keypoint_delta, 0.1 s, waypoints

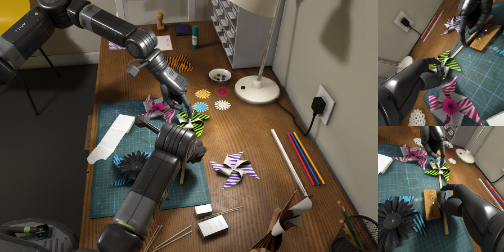R -31 685 602, -23 97 9, 52 5 85, 0, tips 33 78 94, 29 110 121, 5 40 64, -10 37 59, -22 38 55. L -53 662 805, -6 100 2, -94 -6 33, 0, tips 33 -78 94, 29 -110 120, 5 -41 64, -10 -38 59, -22 -38 55. Camera 1454, 0 68 74, 100 0 0

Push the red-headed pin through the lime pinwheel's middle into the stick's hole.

R500501500500500500500500500t500500500i500498501m501501500r500500500l500500500 L500486499499499502499499502t500499500i500502501m500500500r500500500l500500500
